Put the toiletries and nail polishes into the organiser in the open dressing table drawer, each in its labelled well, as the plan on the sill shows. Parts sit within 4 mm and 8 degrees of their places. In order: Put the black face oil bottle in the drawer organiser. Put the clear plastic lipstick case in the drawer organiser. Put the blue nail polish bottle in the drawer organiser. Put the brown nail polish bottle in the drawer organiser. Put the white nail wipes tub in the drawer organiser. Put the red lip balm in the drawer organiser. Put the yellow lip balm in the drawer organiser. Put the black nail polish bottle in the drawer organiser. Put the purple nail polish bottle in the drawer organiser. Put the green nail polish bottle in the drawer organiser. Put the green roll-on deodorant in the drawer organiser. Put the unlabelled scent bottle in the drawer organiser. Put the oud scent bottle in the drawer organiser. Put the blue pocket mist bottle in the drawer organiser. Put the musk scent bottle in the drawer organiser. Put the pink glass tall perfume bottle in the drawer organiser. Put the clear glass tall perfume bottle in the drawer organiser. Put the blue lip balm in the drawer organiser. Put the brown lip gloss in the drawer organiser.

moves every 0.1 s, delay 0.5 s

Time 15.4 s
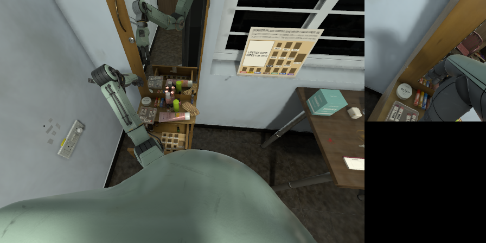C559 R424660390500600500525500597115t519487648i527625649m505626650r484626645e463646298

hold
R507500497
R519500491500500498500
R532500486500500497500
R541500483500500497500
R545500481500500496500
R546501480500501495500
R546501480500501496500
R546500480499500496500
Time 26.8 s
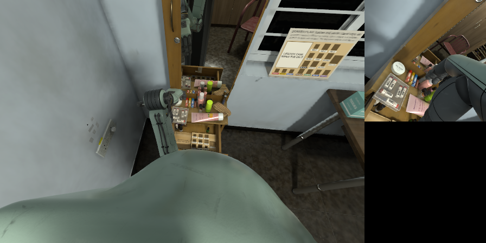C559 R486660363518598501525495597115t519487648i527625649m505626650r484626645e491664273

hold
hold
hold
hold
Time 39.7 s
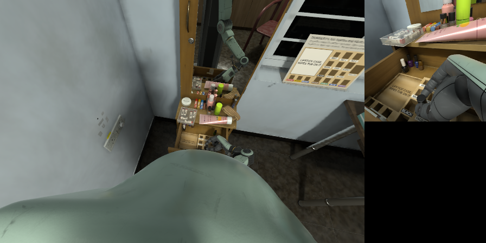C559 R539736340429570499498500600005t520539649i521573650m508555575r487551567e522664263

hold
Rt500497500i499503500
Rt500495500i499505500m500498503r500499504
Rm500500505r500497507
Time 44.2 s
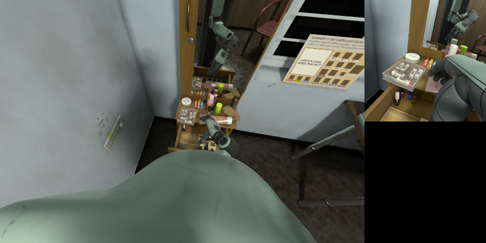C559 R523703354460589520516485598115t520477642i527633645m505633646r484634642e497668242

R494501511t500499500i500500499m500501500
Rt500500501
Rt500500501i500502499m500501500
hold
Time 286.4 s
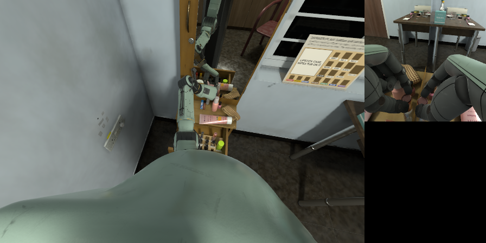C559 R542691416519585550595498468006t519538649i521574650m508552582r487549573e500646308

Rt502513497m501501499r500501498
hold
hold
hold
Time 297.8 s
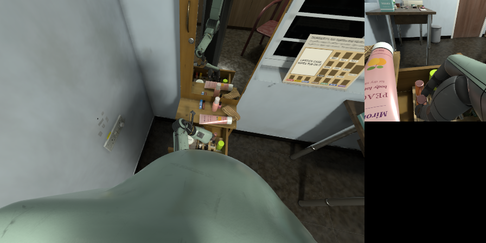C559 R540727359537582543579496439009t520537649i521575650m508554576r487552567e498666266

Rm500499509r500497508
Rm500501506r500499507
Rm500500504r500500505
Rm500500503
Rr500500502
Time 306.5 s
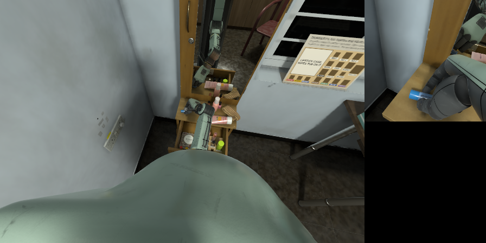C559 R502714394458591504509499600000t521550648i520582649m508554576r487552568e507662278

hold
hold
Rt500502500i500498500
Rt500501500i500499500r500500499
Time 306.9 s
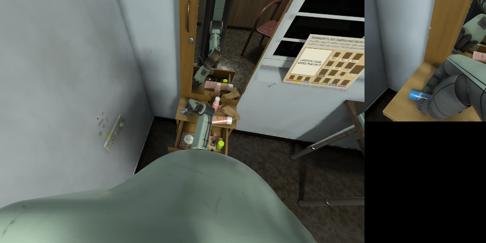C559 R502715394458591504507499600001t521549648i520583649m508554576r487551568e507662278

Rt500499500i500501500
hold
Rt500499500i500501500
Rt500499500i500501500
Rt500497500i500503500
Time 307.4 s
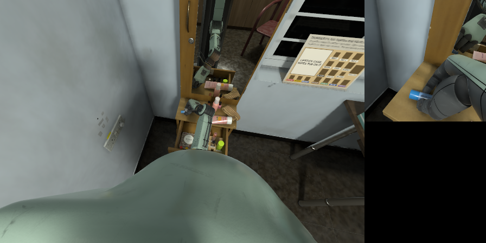C559 R502715394458591504507499600001t520548648i520583649m508553578r487551570e507662278

Rt500496500m500500501r500500501
Rt500492500m500499506r500499505
Rt500489500m500500507r500498507
Rt500489500i500499500m500500507r500498508
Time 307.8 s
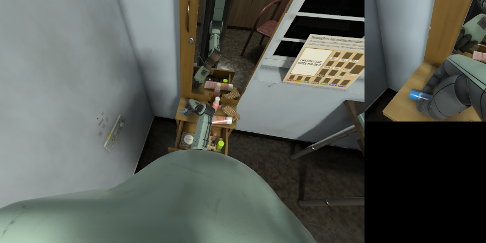C559 R502715394458591504507499600002t520547648i520584650m508553578r487550569e507662278

Rt499493500m500500506
Ri500498500m500500503r500500503
Ri500497500m500500503r500500502
hold
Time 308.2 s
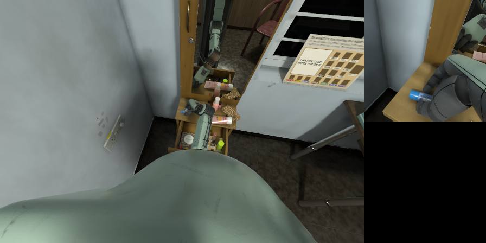C559 R502715394458591504507499600008t520543648i520587650m508553580r487550570e507662278

Rt500499500i500497500
Ri500497500
hold
hold
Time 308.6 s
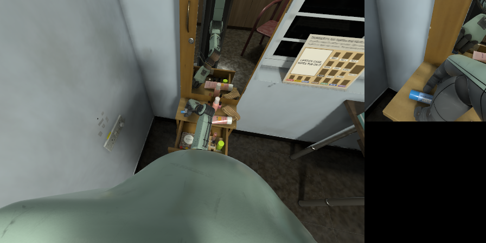C559 R502715394458591504507499600018t520532648i520586650m508552588r487548578e507662278

hold
hold
R496499501499499490500
R492498501498498480500
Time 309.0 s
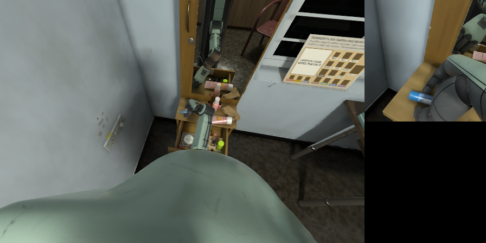C559 R502715394458591504507499600017t519532648i520583650m508552589r487548580e507662278

R490497501498498474500i500499500
R490498502499498472500i500498500
R490499502499498471500
R490500501499498471500
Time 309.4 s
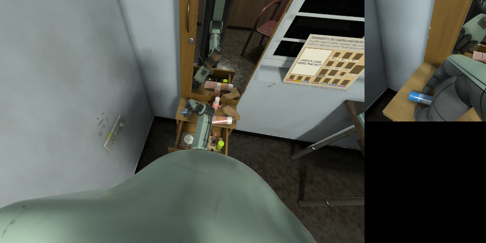C559 R502715394459591503507500600017t519531648i520582650m508552589r487548580e507662278

R489501501499498470500
R489502501500497470500
R489502501500497471500
R490503501500498471500
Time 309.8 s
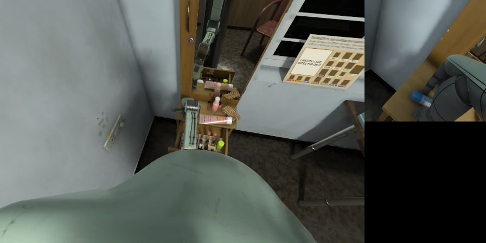C559 R500715395492600501504500600016t519531648i520582650m508552589r487548580e502662278

R491503501500498472500
R492504501500497475500
R494503501501498483500
hold
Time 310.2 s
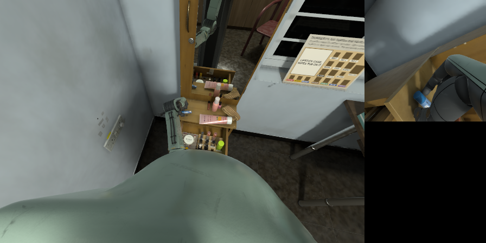C559 R497715395541591500500500600016t519531648i520581650m508552590r487548580e494662280

hold
hold
hold
R500500500
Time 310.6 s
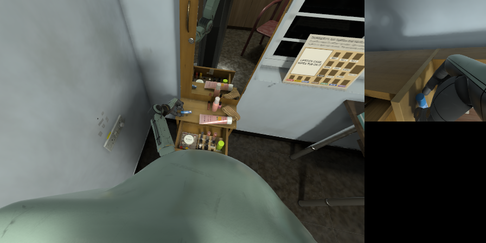C559 R495715396572569502497500600016t519531648i520581650m508552590r487548580e486660283

R500501500
R500501500500501500500
R500501501t500504500i500496500
hold
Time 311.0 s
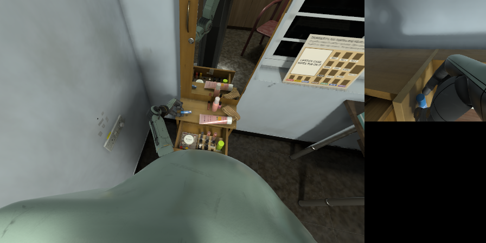C559 R495715396574567503497499600016t519531648i520581650m508552590r487548580e485659284

R500500500i500496500
Rt500503500i501496500
Rt500503500i501496500
Rt500503500i501496500
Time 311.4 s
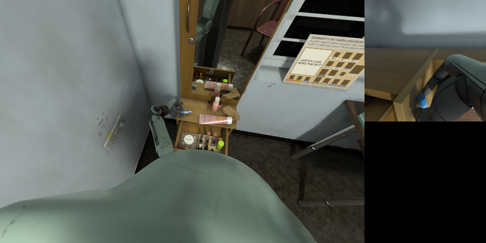C559 R495716396574567502497499600016t519531648i520581650m508552590r487548580e485659284

Rt500503500i500496500
Rt500501500i499500500
Rt500502499i500497499m500500499
Rt501506498i501494498m500500496r500500497
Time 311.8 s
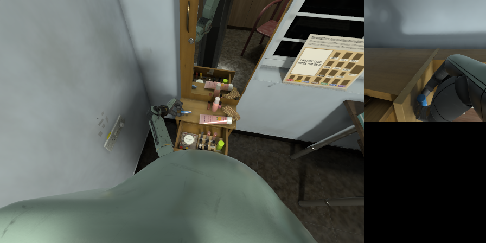C559 R495716396574567502498499600008t520536648i521575650m508552590r487548580e485659285

Rt501504499i501495499r500500496
Rt500505499i501495499m500500496
Rm500500496r500500496
Rm500500496
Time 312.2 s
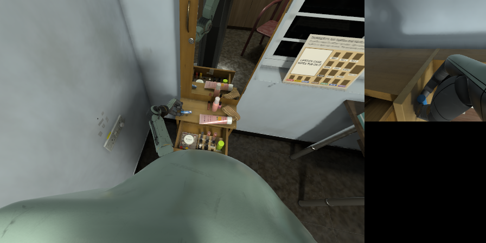C559 R495716396574567502498499600006t520538649i521574650m508552590r487548580e485659284

Rm500500496r500500497
Rm500500497r500501497
R500500499
R501496495499498501500
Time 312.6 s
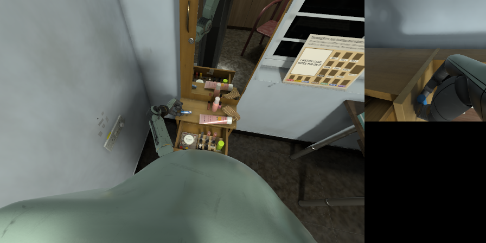C559 R495716396574567502498499600005t520538648i521572650m508553585r487548576e485659284

R503493489499497503500m500501499r500502499
R505489481499496506500t501505499i501494498
R507486476498494508500t501507499i501493498m500501498r500501499
R508485472498493511500t501508498i501492497m500500497r500501498
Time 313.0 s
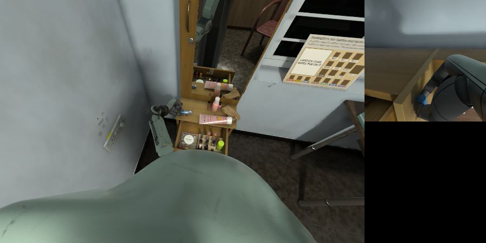C559 R495716396574567502498499600005t519538648i521572650m508553580r487549571e485659284

R509488469497492513500t501510497i501491497
R510490467496491514500t501511497i501490497m500500498
R511494468495491515500t502512497i502489497
R511499471494490517500r500500499
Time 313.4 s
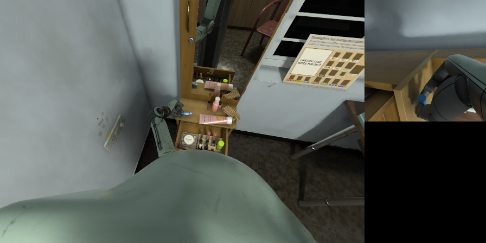C559 R496713391571571504493501600005t519538648i522572650m508553579r487551570e488662277

R511503474494489517500t502511497
R512506477493489517500i501488496
R512508479492490518500
R512510479492489518500
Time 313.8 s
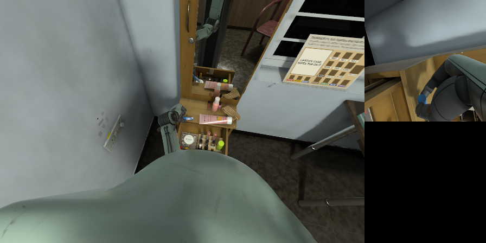C559 R499708376552585510478502598005t519539648i521572650m508554576r487552568e495667260

R513513478490488519500
R514515476488487521500
R515515476486486521500
R515516476485485521500
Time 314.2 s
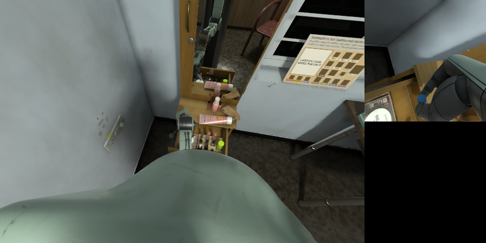C559 R502710365527596508461503592004t520540648i521572650m508554576r487552567e499668250

R513517478484486519500
R512517479484487517500
R510515482485488515500
R508514486486490512500
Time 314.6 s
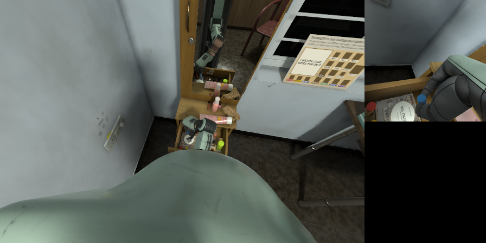C559 R507715354498600496444502583004t520540648i521572650m508554576r487552567e501668252

R507514488487491510500
R506514489488492509500
R506513490490493508500
R504510491492494506500
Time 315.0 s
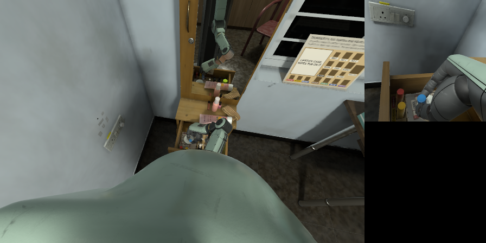C559 R511722343474592472427500569004t520540648i521572650m508554576r487552567e509666265

R502505495495496503500
hold
Rt501509498i501490497
Rt501505499i501494499
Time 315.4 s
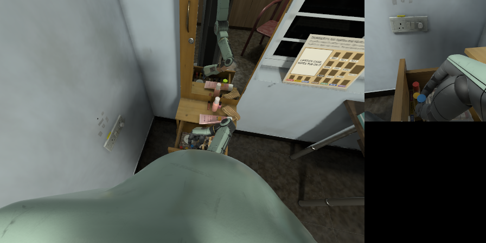C559 R513728337465581452419499558004t520540648i521572650m508554576r487552567e518661278

Rt501504499i501495499m500500501r500500501
hold
Rm500500502r500499502
R500501500
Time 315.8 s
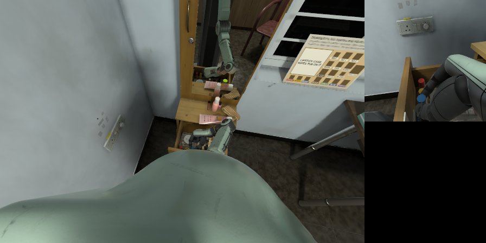C559 R514730335464576446416499554004t520540648i521572650m508554576r487552567e522657284

R500502500
R500503500
R500504500
R500504500
R500504500
